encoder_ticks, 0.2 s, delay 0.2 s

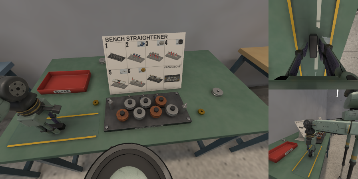R joints -114 99 81 123 77 93 81, 473 310 29, 0 0 -100, -100 1 0, 34. Torso joints 619. Base. Head -7 49. Camera 234 -9 496, 66 -8 -75, -12 -99 0
750,3176,2966,3447,2926,3103,2964,34,619,0,0,2048,1970,2601

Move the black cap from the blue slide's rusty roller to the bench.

749,3183,2953,3442,2913,3110,2966,37,619,0,0,2048,1969,2601
